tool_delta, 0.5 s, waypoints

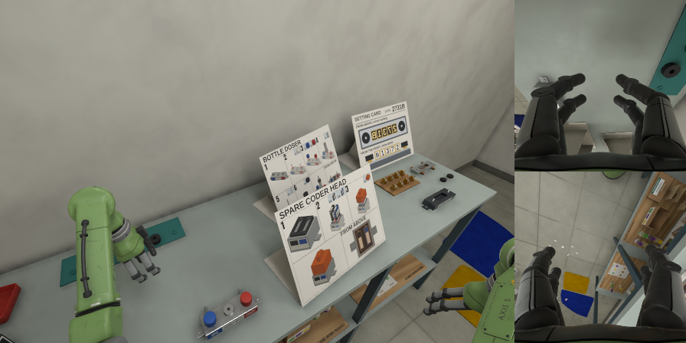R 491 631 249, 0 100 0, -78 0 63, 126, tips 18 -74 147, 18 74 147, -18 74 147, -18 -74 147. L -306 610 396, 18 98 8, -47 1 88, 44, tips 19 30 147, 18 -30 147, -18 -30 147, -18 30 147. Base. Head 4 36. Camera 1601, 0 59 81, 100 0 0

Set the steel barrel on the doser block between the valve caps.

R500501500i500500500m500500500r500500500 L587651469482483440501t500500500i500500500m500500500r500500500 B500500500
